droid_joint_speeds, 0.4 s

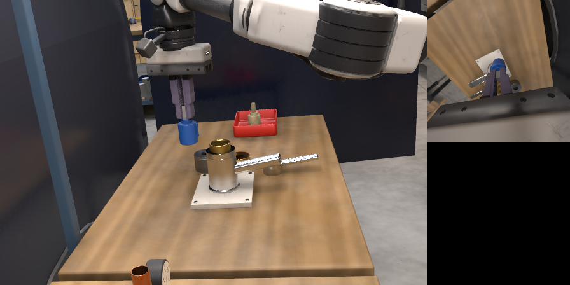R joints -41 99 79 84 -98 -102 56, 805 -20 197, 0 0 -100, 98 -18 0, 8. Torso joints 656. Base. Camera 598 829 431, 17 -93 -33, -98 -15 -10

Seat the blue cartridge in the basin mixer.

[0.07, -0.02, -0.02, 0.41, -0.05, 0.02, -0.90, 1.00, 0.000, 0.000, 0.000, 0.000]
